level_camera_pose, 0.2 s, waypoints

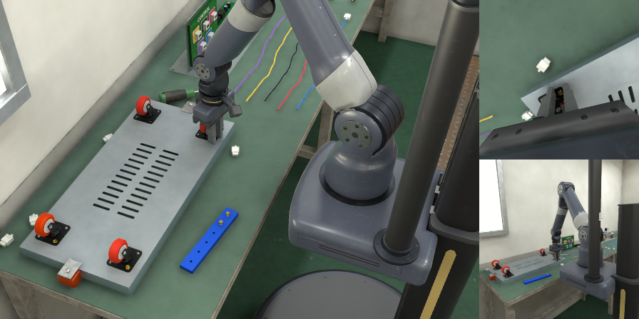R -62 1033 1129, 0 100 0, -57 0 -82, 18. Base. Camera 1049, 0 70 71, 100 0 0
R485758532500600500443500418018 B500500500

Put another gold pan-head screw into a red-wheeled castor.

R486757531
